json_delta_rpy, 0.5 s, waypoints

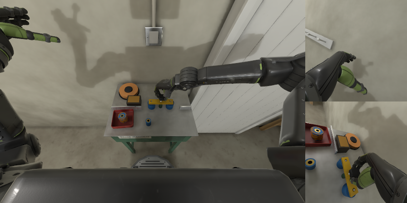R 456 -52 103, -1 0 -100, 69 72 -1, 30, tips 15 23 124, 25 68 125, 6 68 125, -10 43 56, -22 42 51. L 461 346 443, 88 -38 -30, -48 -77 -43, 96, tips 15 12 123, 21 -106 124, 4 -106 125, -13 -107 122, -28 -104 102. Base. Head 0 54. Camera 96 1 561, 58 0 -81, 0 -100 0

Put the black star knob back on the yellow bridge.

{"right": {"position": {"x": -2.7, "y": 2.6, "z": -8.7}, "rotation": {"roll": -0.6, "pitch": 0.0, "yaw": 0.0}, "grip": 0.16, "thumb": {"thumb_x": 4.9, "thumb_y": 41.2, "thumb_z": -18.0}, "index": {"index_x": -3.8, "index_y": -22.6, "index_z": -7.9}, "middle": {"middle_x": -0.6, "middle_y": -21.0, "middle_z": -9.1}, "ring": {"ring_x": -0.2, "ring_y": 0.3, "ring_z": -0.3}, "little": {"little_x": 0.4, "little_y": 0.0, "little_z": 0.0}}, "left": {"position": {"x": 0.2, "y": 0.3, "z": -0.2}}}
